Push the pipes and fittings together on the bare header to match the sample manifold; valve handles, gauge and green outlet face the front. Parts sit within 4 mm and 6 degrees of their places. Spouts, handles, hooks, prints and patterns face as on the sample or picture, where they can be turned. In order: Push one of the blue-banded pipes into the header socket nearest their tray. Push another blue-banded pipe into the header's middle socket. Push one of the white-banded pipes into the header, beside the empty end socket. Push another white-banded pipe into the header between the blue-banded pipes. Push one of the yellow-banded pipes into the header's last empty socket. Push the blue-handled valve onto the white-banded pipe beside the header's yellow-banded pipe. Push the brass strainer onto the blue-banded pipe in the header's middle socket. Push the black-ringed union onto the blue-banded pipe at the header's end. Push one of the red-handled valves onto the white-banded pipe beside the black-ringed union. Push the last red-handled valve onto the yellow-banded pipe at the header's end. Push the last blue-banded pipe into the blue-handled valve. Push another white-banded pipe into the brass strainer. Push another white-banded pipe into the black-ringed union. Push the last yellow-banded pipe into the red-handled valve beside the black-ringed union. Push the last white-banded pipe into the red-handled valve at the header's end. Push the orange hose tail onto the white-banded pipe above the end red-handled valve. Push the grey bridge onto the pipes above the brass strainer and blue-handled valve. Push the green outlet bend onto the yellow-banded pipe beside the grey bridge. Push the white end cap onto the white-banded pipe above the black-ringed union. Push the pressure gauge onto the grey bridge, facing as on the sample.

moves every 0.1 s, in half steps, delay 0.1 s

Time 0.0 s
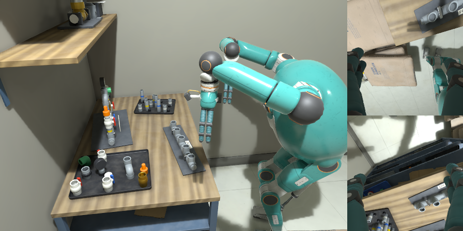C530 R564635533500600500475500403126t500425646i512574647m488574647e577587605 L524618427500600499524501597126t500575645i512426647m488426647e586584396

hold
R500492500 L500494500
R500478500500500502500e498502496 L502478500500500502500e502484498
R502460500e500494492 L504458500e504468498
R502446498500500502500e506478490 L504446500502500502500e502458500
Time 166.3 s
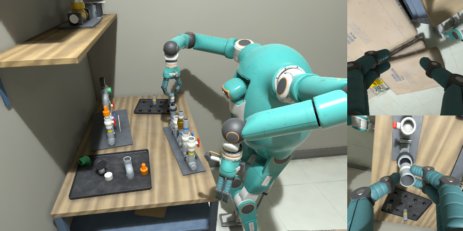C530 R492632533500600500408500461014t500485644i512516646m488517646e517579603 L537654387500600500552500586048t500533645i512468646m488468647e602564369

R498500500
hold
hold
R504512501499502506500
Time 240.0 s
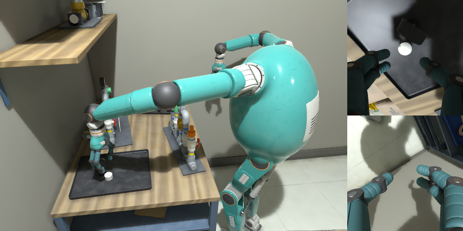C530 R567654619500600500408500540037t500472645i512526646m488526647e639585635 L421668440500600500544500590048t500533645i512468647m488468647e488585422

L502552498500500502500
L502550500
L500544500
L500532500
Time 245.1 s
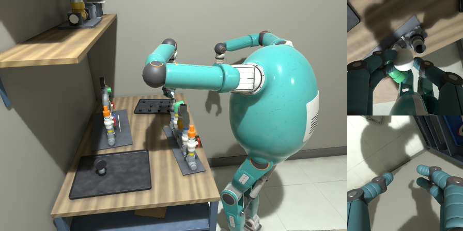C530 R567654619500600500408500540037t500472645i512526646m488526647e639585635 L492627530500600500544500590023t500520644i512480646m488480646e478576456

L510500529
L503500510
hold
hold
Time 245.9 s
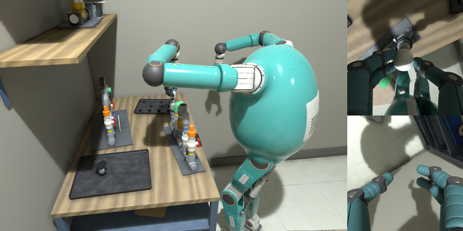C530 R567654619500600500408500540037t500472645i512526646m488526647e639585635 L492630532497600501544500590023t500520644i512480646m488480646e477578460

L500520500502500502500
L500516500
L500512500
L500512500
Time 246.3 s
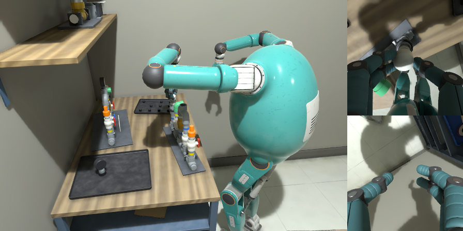C530 R567654619500600500408500540037t500472645i512526646m488526647e639585635 L492634532496600502544500590023t500520644i512480646m488480646e477580459

L500516498
L500522498
L500524498
L500526498
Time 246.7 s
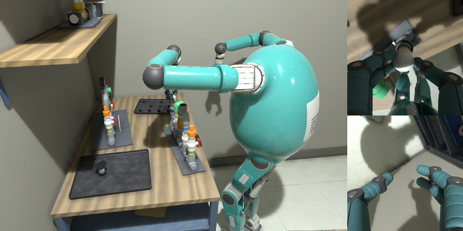C530 R567654619500600500408500540037t500472645i512526646m488526647e639585635 L492636532495600502544500590022t500519644i512480646m488480646e477581459

L500530498
L500530498
hold
hold
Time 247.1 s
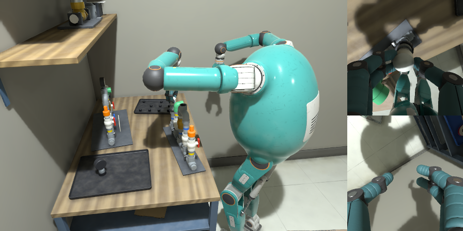C530 R567654619500600500408500540037t500472645i512526646m488526647e639585635 L492638532495600502544500590022t500519644i512480646m488480645e477582459

hold
L500512498t500485494i500513496m500513496
L498508498t500501500i500501500m500501500
L498506500t500501500i500499500m500499500
L500504500t500502500i500497500m500497500
L500502500t500502500i500496500m500496500
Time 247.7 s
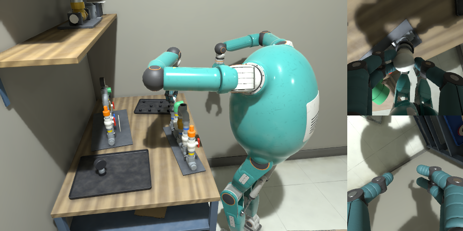C530 R567654619500600500408500540037t500472645i512526646m488526647e639585635 L492638532496600502544500590027t500522644i512478646m488478646e477582459

Lt500508500i500492500m500492500
L498500496498500496500t500516501i500485500m500485501
L498504496497500492500
L498524496497500494500i500492500
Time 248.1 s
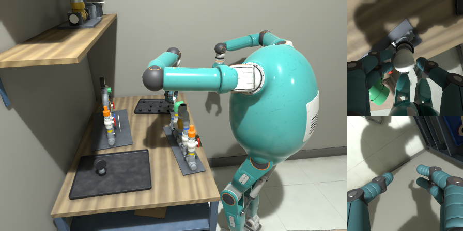C530 R567654619500600500408500540037t500472645i512526646m488526647e639585635 L492638531498600501544500590053t500535645i512465646m488466647e477582459

L498546498
L498564500
L500574500
L502566500
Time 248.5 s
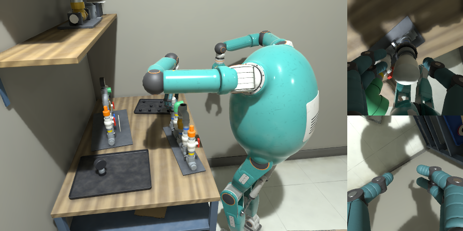C530 R567654619500600500408500540037t500472645i512526646m488526647e639585635 L491651531500600500544500590059t500539645i512463646m488462647e477589459

L500550500
L500534500
L502524500e500504502
L502518500
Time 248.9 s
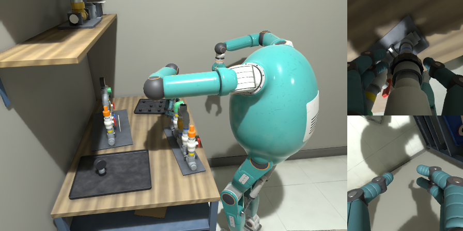C530 R567654619500600500408500540037t500472645i512526646m488526647e639585635 L491659531499600500544500590059t500539645i512463646m488462647e477592459

L502524496
L502532496
L502536494
L501532494
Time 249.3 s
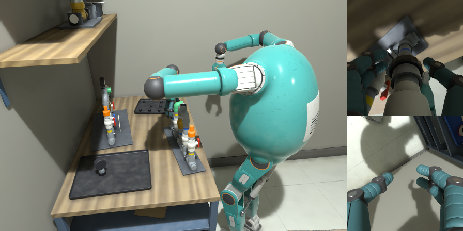C530 R568654619500600500408500540037t500472645i512526646m488526647e639585635 L492660532499600501544499590059t500539645i512463646m488462647e477593459

hold
hold
L500520496
L500512496
L500504498
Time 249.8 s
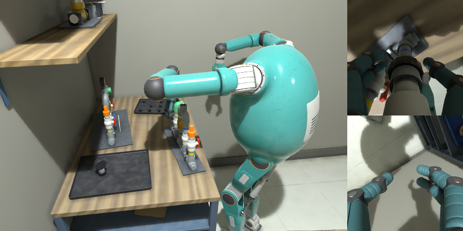C530 R568655619500600500408500540037t500472645i512526646m488526647e639586635 L492660532499600501544500590059t500539645i512463646m488462647e477593459

L500496500
L500486500
L500472500
L500448500
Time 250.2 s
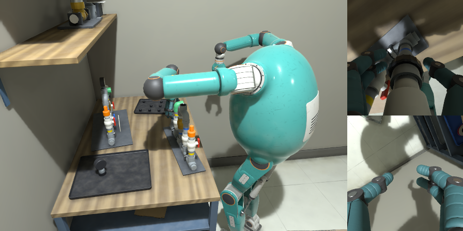C530 R567654619500600500408500540037t500472645i512526646m488526647e639585635 L492658531500600500544500590059t500539645i512463646m488462647e477591459

L500426500
L498410496
L497404492500498498500
L488406471500492498500
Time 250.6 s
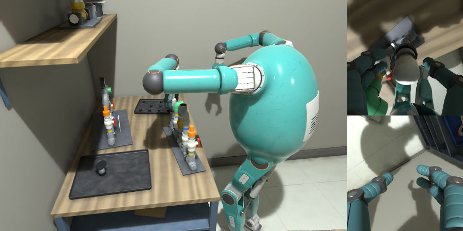C530 R567654619500600500408500540037t500472645i512526646m488526647e639585635 L491638531500600500543500590059t500539645i512462646m488462647e477582458

L480416448498486500500
L468440425498480500500
L458464408500474498500
L450484401500472498500
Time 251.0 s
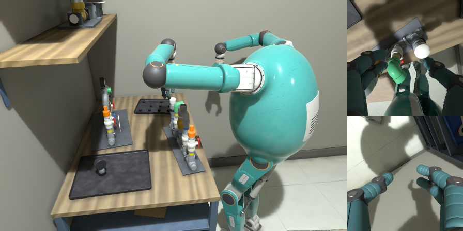C530 R567654619500600500408500540037t500472645i512526646m488526647e639585635 L486624518500600500532500595059t500539645i512462646m488462647e481573441

L446496401500472500500
L442502405498472500500
L437502410498472500500
L433502414500472500500
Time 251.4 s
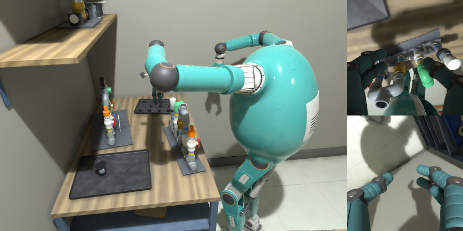C530 R567654619500600500408500540037t500472645i512526646m488526647e639585635 L474623496500600500511500599059t500539645i512462646m488462647e491568422

L431502416500472500500
L429506418500472500500
L424516421500472500500
L420536425498472502500
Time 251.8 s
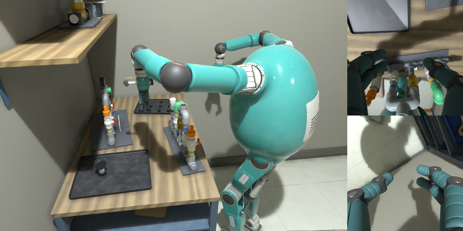C530 R567654619500600500408500540037t500472645i512526646m488526647e639585635 L458624478500600501489499599059t500539645i512462646m488462647e498565414

L418556431498472502500
L413574432500472500500
L411586434500472500500e476526518
Re500502500 L407590440498472502500e467538529
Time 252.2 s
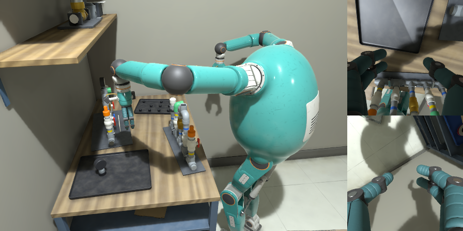C530 R567654619500600500408500540037t500472645i512526646m488526647e639585635 L440637462501600500468500595059t500539645i512462646m488462647e495569416

L404588446498472504500
L408586450500474502500
L415576459500476502500
L440554473498484502500
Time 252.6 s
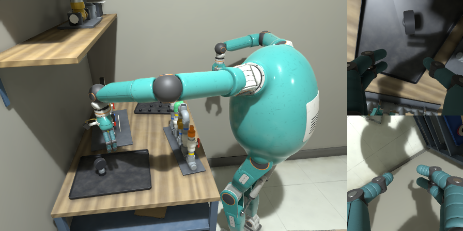C530 R567654619500600500408500540037t500472645i512526646m488526647e639586635 L417657448501600500448500585059t500539645i512462646m488462647e486582426

L463534487498490502500
L482514496
hold
hold
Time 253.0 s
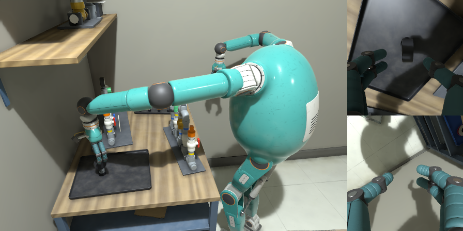C530 R567654619500600500408500540037t500472645i512526646m488526647e639585635 L413662446500600500444501583059t500539645i512462646m488462647e483587431

hold
hold
hold
L498500500
L498500502
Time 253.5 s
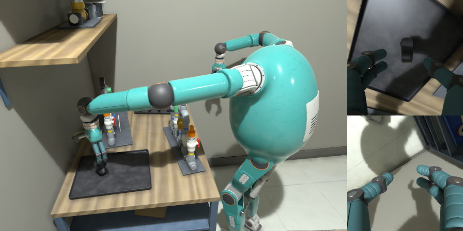C530 R567654619500600500408500540037t500472645i512526646m488526647e639586635 L412662446500600499444500583059t500539645i512462646m488462647e483587431

hold
hold
hold
L500518500502496500500t500495500i500505500m500505500
L500536500502492500500
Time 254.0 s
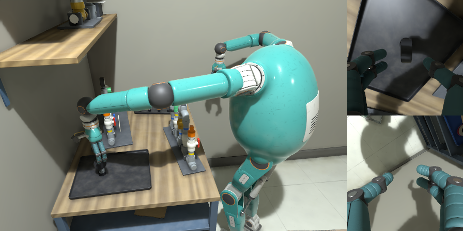C530 R567654619500600500408500540037t500472645i512526646m488526647e639586635 L412662447500600500444500583059t500538645i512463646m488462647e483588431

L500540502500492500500t500495500i500505500m500505500
L500534502t500495500i500505500m500505500
L502528500500498500500t500496500i500505500m500505500
L500520500t500499500i500501500m500501500
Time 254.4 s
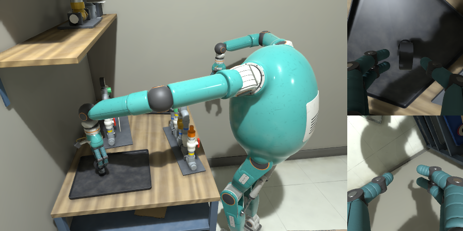C530 R567654619500600500408500540037t500472645i512526646m488526647e639586635 L412670447500600500440500580046t500532645i512469646m488469647e483592433

L500512500t500491498i500506499m500507498
Lt500498500i500502500m500502500
Lt500491499i500507499m500508499
Lt500502501i500499501m500499501
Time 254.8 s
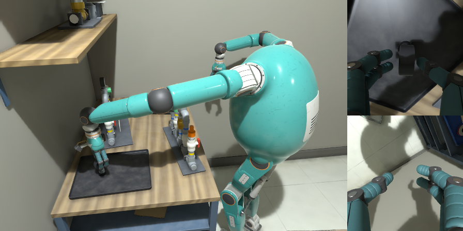C530 R567654619500600500408500540037t500472645i512526646m488526647e639586635 L412672447500600500440500580037t500527645i512473646m488473646e483593433

Lt500503501
hold
Lt500492500i500509500m500509500
Lt500488500i500512500m500512500
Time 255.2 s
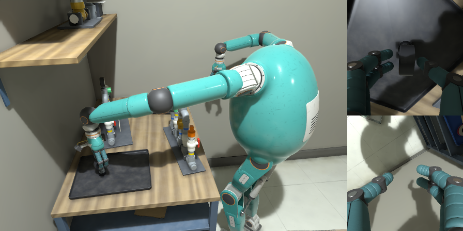C530 R567654619500600500408500540037t500472645i512526646m488526647e639586635 L412672447500600500440500580039t500528645i512472647m488473647e483593433

Lt500488500i500513500m500512500
Lt500497499i500503499m500503499
Lt500488495i500509496m500510496
Lt500476488i500518492m500518492
